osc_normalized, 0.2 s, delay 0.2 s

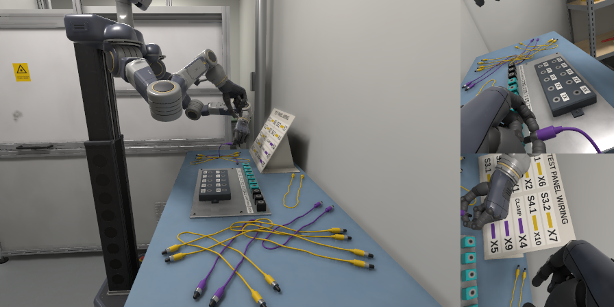R 478 -132 289, 25 -23 -94, 69 73 0, 12, tips 15 28 124, 15 66 126, 6 44 74, -10 40 66, -22 39 60. L 467 38 114, -37 -21 -91, -7 98 -19, 2, tips 18 -34 107, 19 -58 107, 6 -45 63, -10 -43 56, -22 -42 51. Base. Camera 395 -1159 405, 5 96 -26, 100 -5 -1

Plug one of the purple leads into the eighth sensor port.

[-0.008, 0.075, -0.067, -0.063, -0.124, 0.309, 0.74, 0.000, 0.000, 0.000, 0.000, 0.000, 0.000, 0.000, 0.000, 0.000, 0.000, 0.000, 0.000, 0.000, 0.000, 0.000, 0.028, -0.103, 0.048, -0.186, 0.214, 0.316, 1.00, 0.000, 0.000, 0.000, 0.000, 0.000, 0.000, 0.000, 0.000, 0.000, 0.000, 0.000, 0.000, 0.000, 0.000, 0.000, 0.000, 0.000, 0.000]
